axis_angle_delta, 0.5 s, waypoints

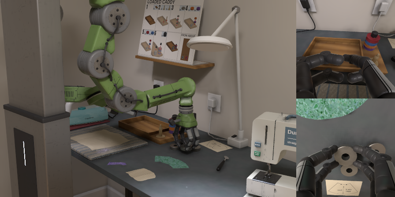R 426 -271 35, 3 0 -100, 14 99 0, 29, tips 19 -23 146, 18 23 145, -18 23 145, -18 -23 145. L 427 39 129, 90 -8 -44, -9 -100 0, 0, tips 0 0 146, 18 -11 108, -18 -11 108, -18 11 108. Base. Camera -906 -1354 665, 69 68 -24, 70 -71 0

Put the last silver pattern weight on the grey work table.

right position: -0.1 -0.6 -1.9; rotation: -0.97 -0.25 -0.01 0.5; gripper: 3.3; thumb: 0.0 -0.2 0.0; index: 0.0 0.2 0.0; middle: 0.0 0.2 0.0; ring: 0.0 -0.1 0.0
left position: 0.0 0.0 0.0; thumb: 0.0 0.0 0.0; index: 0.0 0.0 0.0; middle: 0.0 0.0 0.0; ring: 0.0 0.0 0.0
base: 0.0 0.0 0.0
